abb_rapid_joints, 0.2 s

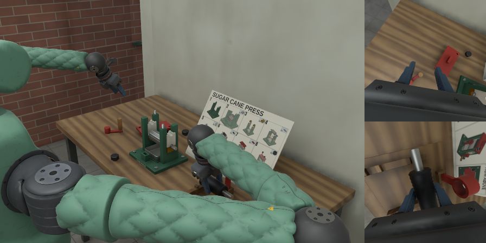R joints 94 72 -97 135 -108 84 -10, 595 -336 77, 27 -8 -96, 93 -25 29, 47. L joints 117 61 -114 115 -108 62 56, 813 329 205, 57 -3 -82, -5 -100 -1, 50. Torso joints 572. Base. Camera -270 -845 784, 73 54 -42, 60 -80 0
T_ROB_R: MoveAbsJ [94.0,72.2,-97.2,135.4,-108.5,83.7,-10.3], vmax, fine, tool0;
T_ROB_R: g_MoveTo 47.1;
T_ROB_L: MoveAbsJ [116.8,60.6,-114.0,114.5,-107.5,62.4,56.2], vmax, fine, tool0;
T_ROB_L: g_MoveTo 50.3;
Set_torso [572.2];
Set_base [0.0,0.0,0.0];

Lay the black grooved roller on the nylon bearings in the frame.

T_ROB_R: MoveAbsJ [94.2,72.3,-97.0,135.6,-108.3,83.9,-10.3], vmax, fine, tool0;
T_ROB_R: g_MoveTo 37.1;
T_ROB_L: MoveAbsJ [116.8,60.6,-114.0,114.6,-107.6,62.4,56.2], vmax, fine, tool0;
